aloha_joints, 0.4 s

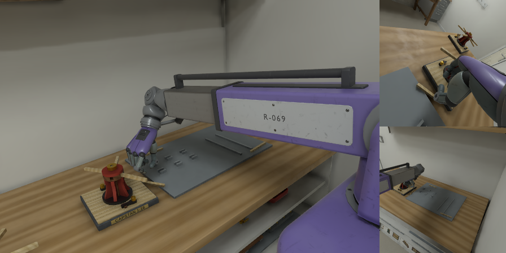R joints -2 83 185 35 -97 -113, 649 128 66, 0 2 -100, -42 91 2, 7, tips 17 29 104, 18 65 105, 6 37 87, -9 32 79, -18 32 71. Torso joints 698. Base. Camera -27 439 498, 76 -54 -37, -60 -79 -7
[-0.043, 1.445, 0.185, 0.617, -1.701, -1.966, 0.08, 0.017, 0.029, 0.104, 0.018, 0.065, 0.105, 0.006, 0.037, 0.087, -0.009, 0.032, 0.079, -0.018, 0.032, 0.071, 0.698, 0.000, 0.000, 0.000]

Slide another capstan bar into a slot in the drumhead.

[-0.012, 1.391, 0.179, 0.593, -1.666, -1.995, 0.02, 0.018, 0.032, 0.103, 0.019, 0.061, 0.103, 0.006, 0.036, 0.085, -0.009, 0.031, 0.076, -0.017, 0.032, 0.069, 0.698, 0.000, 0.000, 0.000]
